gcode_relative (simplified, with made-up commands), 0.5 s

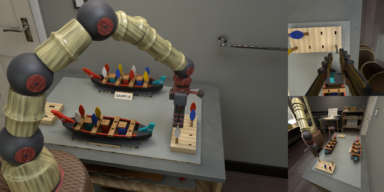R 445 -460 182, -1 0 -100, -100 2 1, 20. Base. Camera -439 -461 966, 79 14 -59, 16 -99 -1

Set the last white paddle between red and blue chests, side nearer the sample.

G91 G1 X-0.6 Y-5.4 Z-27.3
